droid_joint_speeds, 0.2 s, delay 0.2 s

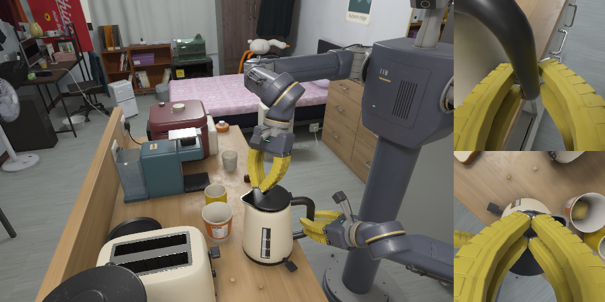R joints 93 5 -83 80 -135 102 17, 675 110 262, 30 15 -94, 44 -90 0, 0. L joints 29 47 -38 111 -100 63 -64, 526 134 92, 17 -87 -46, -98 -19 1, 19. Camera 975 605 723, -33 -79 -52, -91 41 -5

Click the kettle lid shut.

[-0.14, 0.01, -0.05, -0.03, -0.06, -0.13, 0.03, 1.00, 0.00, 0.00, 0.00, 0.00, 0.00, 0.00, 0.00, 1.00]
